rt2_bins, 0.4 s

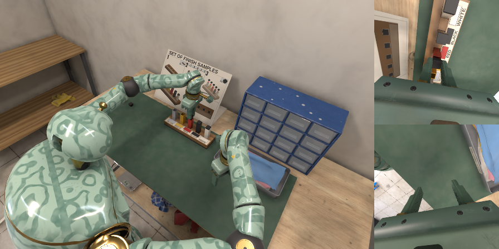R 505 -162 162, -1 0 -100, 100 0 -1, 66. L 607 212 127, 0 0 -100, -93 -37 0, 20. Base. Camera 137 -433 884, 40 57 -72, 85 -53 5

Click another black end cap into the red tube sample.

0 128 128 128 128 128 128 101 128 128 124 128 128 128 230 128 128 128
